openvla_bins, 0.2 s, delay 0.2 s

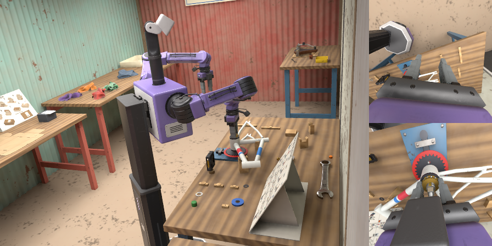R 282 63 1977, 13 92 36, 37 -38 85, 40. L 144 -210 2234, 13 93 36, 79 -31 52, 46. Base. Camera 933, -13 -93 -35

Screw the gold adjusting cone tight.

128 128 128 141 211 161 81 128 128 128 128 128 128 124 128 128 128
